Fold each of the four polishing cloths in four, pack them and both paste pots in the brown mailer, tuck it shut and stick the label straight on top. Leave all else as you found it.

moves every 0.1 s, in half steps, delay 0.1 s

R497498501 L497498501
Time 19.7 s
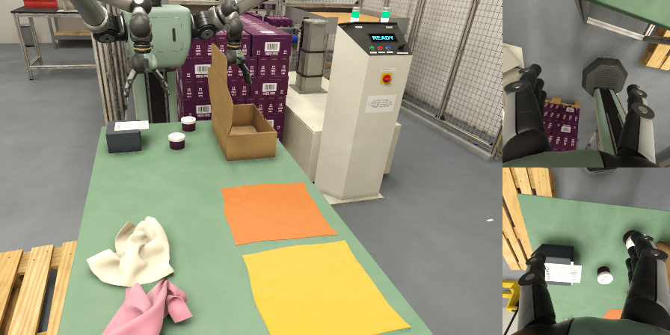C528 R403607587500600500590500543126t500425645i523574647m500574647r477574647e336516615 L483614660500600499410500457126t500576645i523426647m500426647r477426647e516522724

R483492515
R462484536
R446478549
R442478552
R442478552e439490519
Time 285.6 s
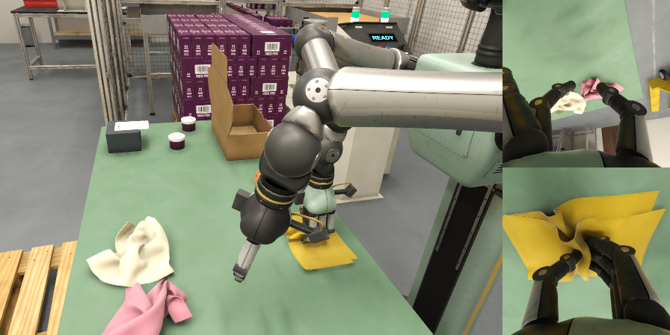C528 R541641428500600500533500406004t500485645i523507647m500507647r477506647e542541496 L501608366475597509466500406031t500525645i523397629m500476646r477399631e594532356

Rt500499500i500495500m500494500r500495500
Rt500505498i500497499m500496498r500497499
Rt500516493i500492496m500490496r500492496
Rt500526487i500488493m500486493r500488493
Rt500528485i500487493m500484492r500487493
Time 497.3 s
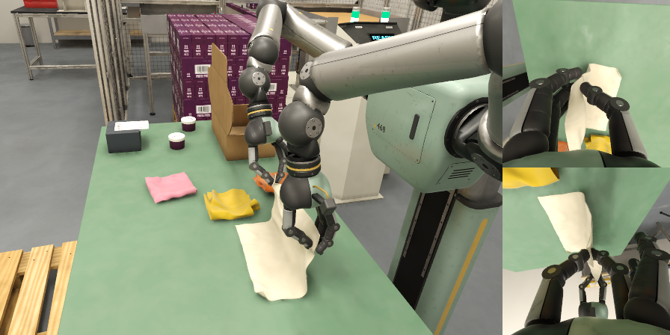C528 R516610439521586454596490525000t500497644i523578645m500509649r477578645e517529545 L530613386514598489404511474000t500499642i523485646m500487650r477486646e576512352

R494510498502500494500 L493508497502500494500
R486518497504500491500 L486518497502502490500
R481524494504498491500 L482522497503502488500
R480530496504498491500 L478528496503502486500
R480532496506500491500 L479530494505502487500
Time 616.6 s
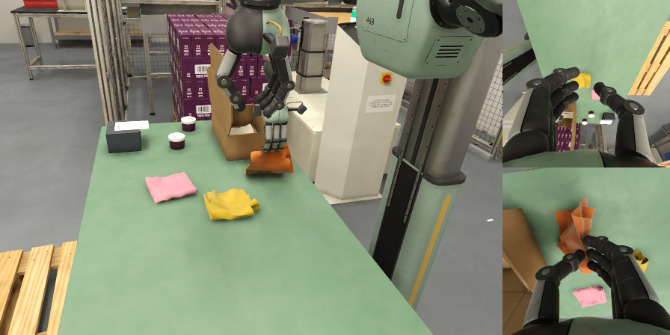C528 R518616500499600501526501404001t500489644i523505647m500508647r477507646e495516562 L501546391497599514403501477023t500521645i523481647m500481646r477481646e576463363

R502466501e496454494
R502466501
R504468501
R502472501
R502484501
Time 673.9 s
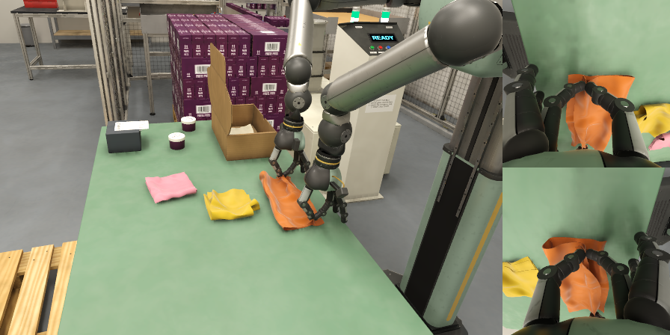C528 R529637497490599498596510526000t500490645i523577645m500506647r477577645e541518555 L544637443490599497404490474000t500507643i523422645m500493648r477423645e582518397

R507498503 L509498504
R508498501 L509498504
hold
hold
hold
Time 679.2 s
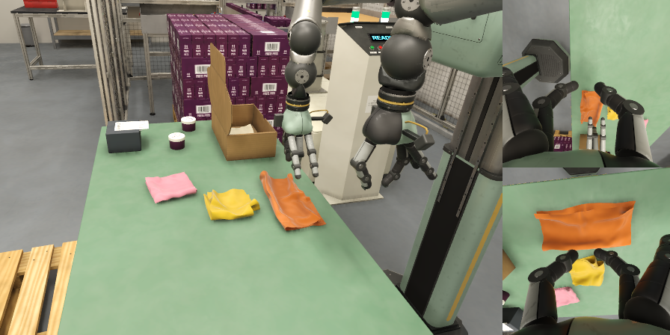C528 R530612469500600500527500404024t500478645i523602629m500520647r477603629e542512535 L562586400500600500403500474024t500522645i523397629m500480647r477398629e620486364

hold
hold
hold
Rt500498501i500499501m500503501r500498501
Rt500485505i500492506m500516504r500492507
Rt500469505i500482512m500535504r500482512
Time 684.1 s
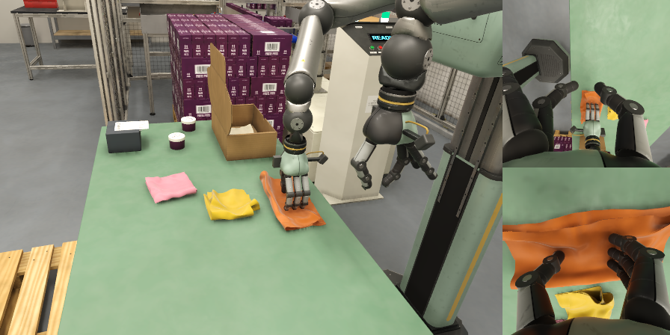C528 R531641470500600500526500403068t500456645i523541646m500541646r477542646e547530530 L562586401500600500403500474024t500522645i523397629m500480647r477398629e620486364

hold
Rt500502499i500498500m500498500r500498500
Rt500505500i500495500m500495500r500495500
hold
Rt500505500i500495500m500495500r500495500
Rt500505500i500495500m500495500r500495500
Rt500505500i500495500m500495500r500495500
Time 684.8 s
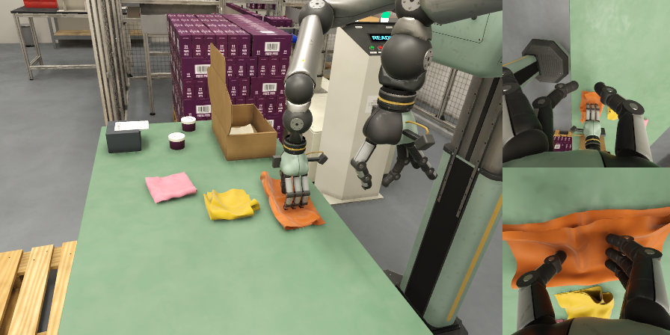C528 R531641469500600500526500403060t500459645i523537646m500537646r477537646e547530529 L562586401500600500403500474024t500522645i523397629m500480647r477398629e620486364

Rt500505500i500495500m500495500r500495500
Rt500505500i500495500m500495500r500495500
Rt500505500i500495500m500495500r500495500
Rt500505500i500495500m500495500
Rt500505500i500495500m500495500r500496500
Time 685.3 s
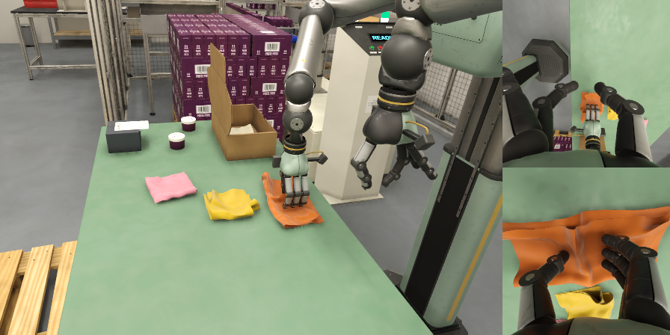C528 R531641469500600500526500403049t500464645i523531646m500531646r477531646e547530529 L562586401500600500403500474024t500522645i523397629m500480647r477398629e620486364

Rt500505500i500496500m500496500r500496500
Rt500505500i500496500m500496500r500496500
Rt500505500i500496500m500496500r500496500
Rt500505500i500496500m500496500r500496500
Rt500505500i500496500m500496500r500496500
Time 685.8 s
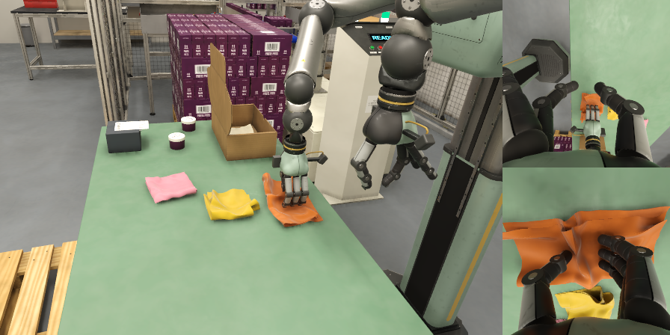C528 R531641470500600500526500403039t500469645i523525646m500526646r477526646e547530529 L562586401500600500403500474024t500522645i523397629m500480647r477398629e620486364

Rt500505500i500496500m500496500r500496500
Rt500505500i500496500m500496500r500496500
Rt500505500i500496500m500496500r500496500
R504504501t500505500i500496500m500496500r500496500
Rt500505500i500496500m500496500r500496500
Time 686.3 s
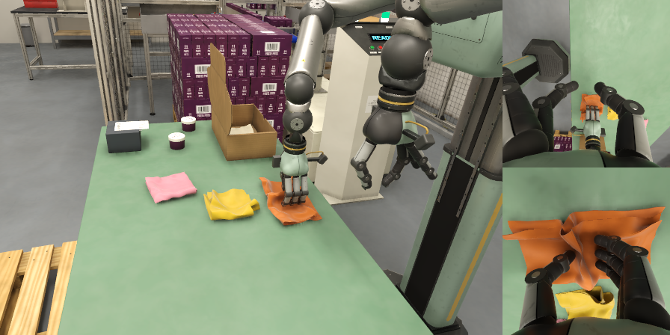C528 R531641470500600501526501403029t500474645i523520646m500520646r477521646e547530529 L562586401500600500403500474024t500522645i523397629m500480647r477398629e620486364

Rt500505500i500496500m500496500r500496500
Rt500504500i500496500m500496500r500496500
Rt500504500i500496500m500496500
Rt500504500i500496500m500496500r500496500
Rt500504501i500496501m500496501
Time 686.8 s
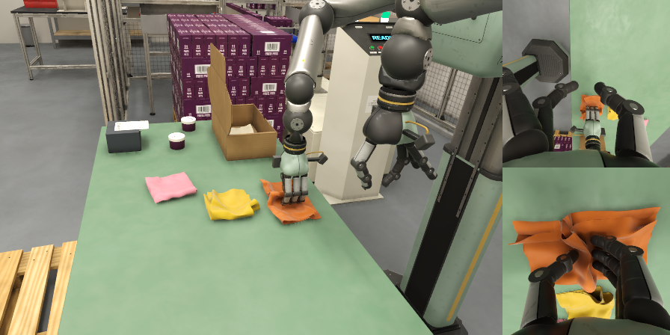C528 R531641470500600500526500403018t500480644i523515646m500515646r477516646e547530529 L562586401500600500403500474024t500522645i523397629m500480647r477398629e620486364

Rt500504501i500496501m500496501r500496501
Rt500504500i500496500m500496500
Rt500505500i500495500m500494500r500496500
Rt500505500i500495500m500494500r500495500
Rt500505500i500495500m500495500r500495500
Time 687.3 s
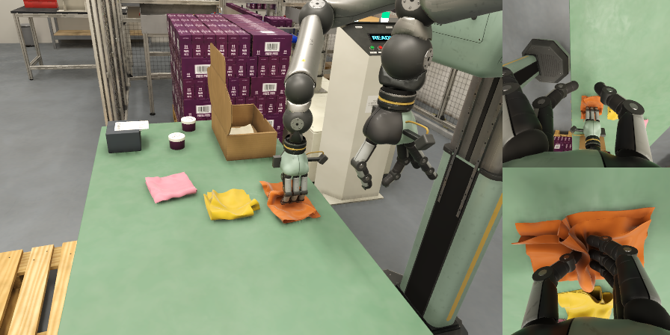C528 R531641469500600500526500403006t500485645i523508647m500509647r477510647e547530529 L562586401500600500403500474024t500522645i523397629m500480647r477398629e620486364

Rt500503500i500495500m500494500r500495500
Rt500500499i500494500m500494500r500494500
Ri500494500m500498500r500494500
Rt500501499m500499499r500494499
Rt500508497i500497498m500495498r500497498
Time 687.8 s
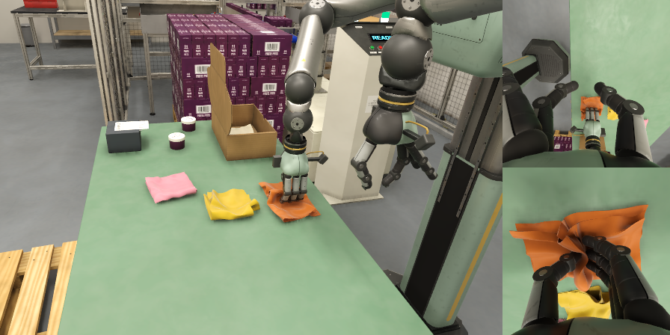C528 R531641469500600500526500403005t500483645i523502647m500506647r477504647e547530529 L562586400500600500403500474024t500522645i523397629m500480647r477398629e620486364

Rt500518493i500493496m500490496r500493496
Rt500527486i500488493m500485493r500489493
Rt500529484i500488493m500483492r500488493
hold
Rt500527485r500492496
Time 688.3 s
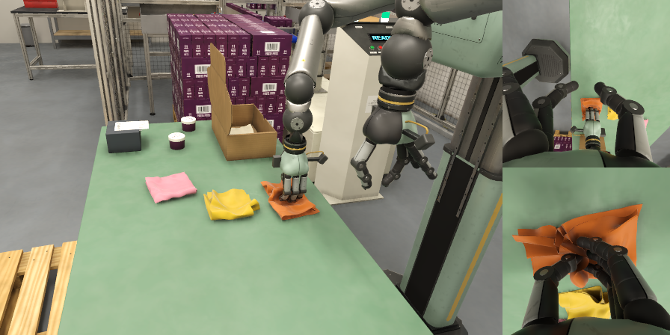C528 R531641470500600500526500403003t500487644i523495643m500507647r477497643e547530529 L562586401500600500403500474024t500522645i523397629m500480647r477398629e620486364

Ri500494497
hold
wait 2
R503496503
R503488503
R502476501
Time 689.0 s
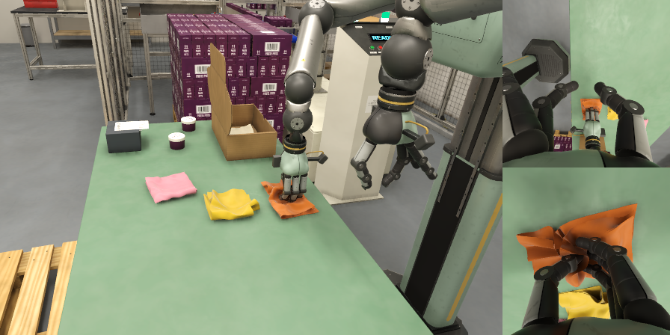C528 R531641470500600500526500403002t500488644i523494643m500508647r477496642e547529530 L562586401500600500403500474024t500522645i523397629m500480647r477398629e620486364

R502466501
R503462503
R501464503
R501470503
R501478503t500522487m500478490
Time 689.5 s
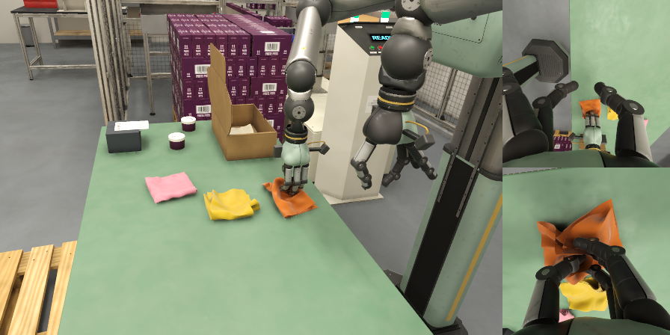C528 R531633469500600500526500403001t500491643i523491641m500510649r477495642e545525532 L562586401500600500403500474024t500522645i523397629m500480647r477398629e620486364

R501488503r500496498
Rt500517490i500498499m500476489
hold
Rr500497499
Rt500516490
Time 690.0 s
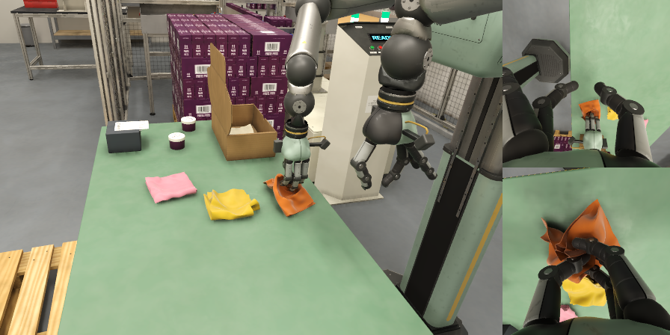C528 R531630470500600500526500403000t500497640i523489640m500512650r477492641e545523533 L562586401500600500403500474024t500522645i523397629m500480647r477398629e620486364

Ri500498500
Rm500474489
hold
Ri500499499m500474488
Rt500515491i500499499r500498499
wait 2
Rr500498499
R501492503t500515491
R501480503
R501464503
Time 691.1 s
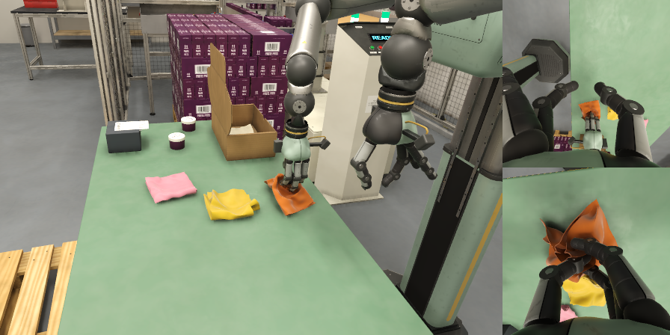C528 R531630470500600500526500403000t500499640i523488640m500512650r477491641e545523533 L562586401500600500403500474024t500522645i523397629m500480647r477398629e620486364

R501450503
R502440501m500473488e494462509
R503436503e494458509
R500436504e495464507
R498436506i500499500e496452500
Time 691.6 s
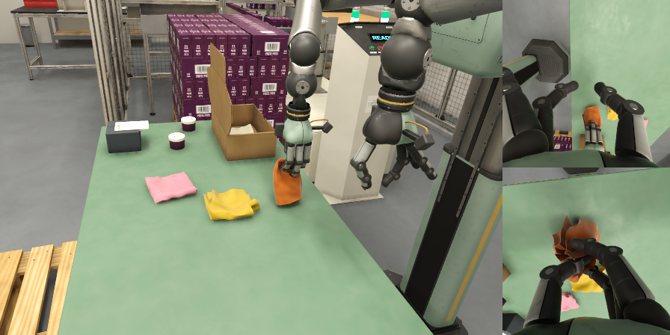C528 R531617470500600500526500403000t500499640i523488640m500513651r477490640e543515535 L562586401500600500403500474024t500522645i523397629m500480647r477398629e620486364

R497440507t500515491e497444501
R494440510e497448507
R494446510r500498499e500452506
R494454510m500472487e502452505
R499474508e503476499
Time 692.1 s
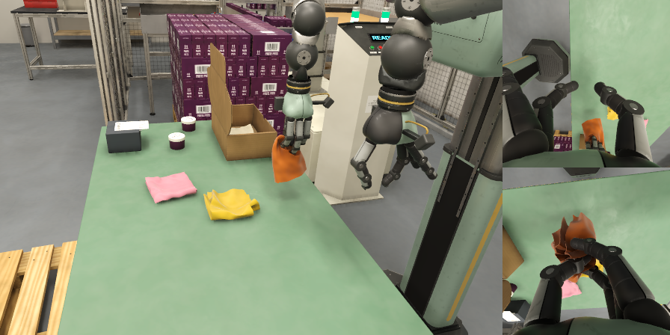C528 R530600471500600500526500403000t500499640i523487640m500513651r477490640e542500538 L562586400500600500403500474024t500522645i523397629m500480647r477398629e620485364

R500486504e501494496
Re501498498
hold
hold
hold
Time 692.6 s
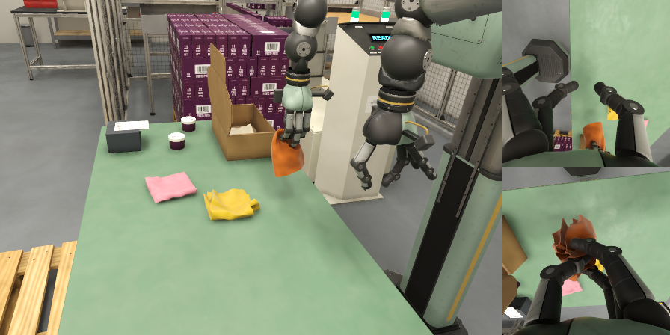C528 R529597472500600500526500403000t500500640i523487640m500513651r477490640e542497538 L562586401500600500403500474024t500522645i523397629m500480647r477398629e620486364

Ri500509502r500510503
Ri500507501r500509502
Ri500508501r500509502
Ri500510503r500511503
Ri500511503r500511503
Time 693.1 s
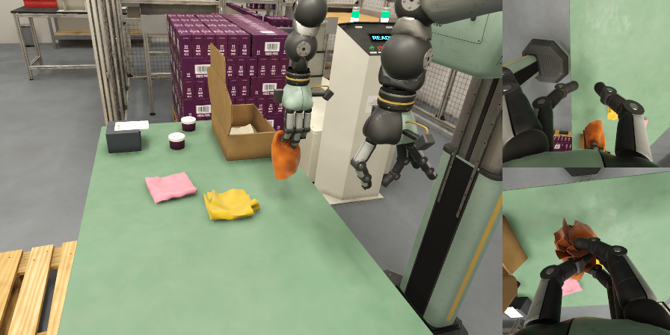C528 R529597472500600500526500403000t500500640i523493641m500513651r477497642e542497538 L562586401500600500403500474024t500522645i523397629m500480647r477398629e620486364

Ri500511504r500512503
Ri500512503r500511503
Ri500512503
hold
hold
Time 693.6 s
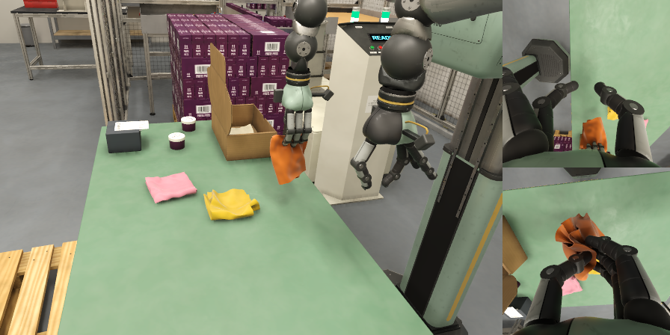C528 R529597472500600500526500403000t500500640i523510645m500513651r477513646e542497538 L562586401500600500403500474024t500522645i523397629m500480647r477398629e620486364

hold
hold
hold
hold
hold
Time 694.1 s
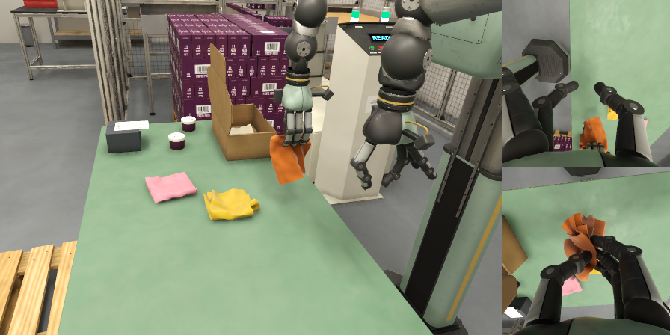C528 R529597472500600500526500403000t500500640i523514646m500513651r477514647e542497538 L562586401500600500403500474024t500522645i523397629m500480647r477398629e620486364

hold
hold
hold
hold
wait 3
R500500504500492500500
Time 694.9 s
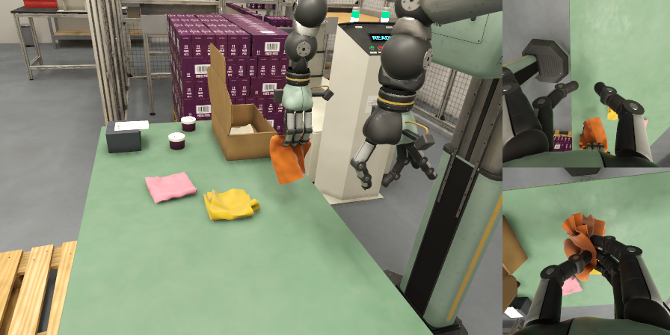C528 R529597472500600500526500403000t500500640i523514646m500513651r477514647e542497538 L562586401500600500403500474024t500522645i523397629m500480647r477398629e620486364

R498500506499484502500
R494500509499478502500
R492502510500472500500
R492504510502468501500
R493504508501468503500
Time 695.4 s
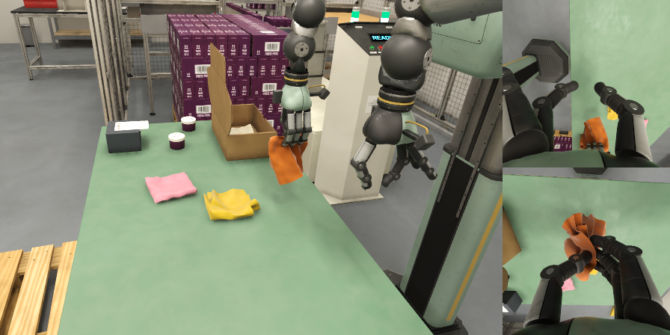C528 R528597473500600500541500409000t500500640i523514646m500513651r477514647e542496539 L562586401500600500403500474024t500522645i523397629m500480647r477398629e620486364

R492504510499468502500
R492504510500468500500
R492506510502468501500
R493506508501468503500
R493506508499468502500e502490494
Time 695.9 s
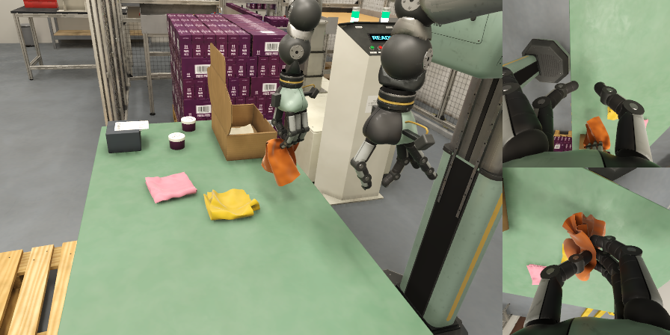C528 R525599475499600501567502425000t500500640i523514646m500513651r477514647e543495538 L562586401500600500403500474024t500522645i523397629m500480647r477398629e620486364

R492506510499470502500
R492506510501470503500
R493508508502468501500
R493508508500468500500
R493508508499468502500
